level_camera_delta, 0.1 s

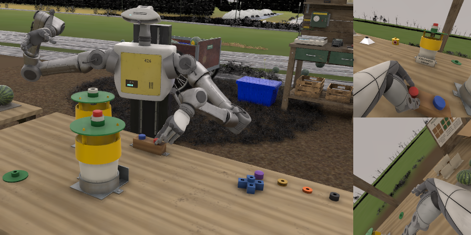R -591 216 1531, 47 25 -85, -88 21 -43, 104, tips 9 -10 133, 25 112 135, 7 113 135, -11 113 131. L -47 514 1217, -67 74 -5, -7 0 100, 20, tips 14 -23 134, 17 -72 135, 7 -47 80, -11 -43 72. Base. Camera 1348, 2 33 94, 100 -5 0

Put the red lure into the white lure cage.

R500500500500500500500 L500500500500500500498t500500500i500504500m499500500r500500500 B500500500
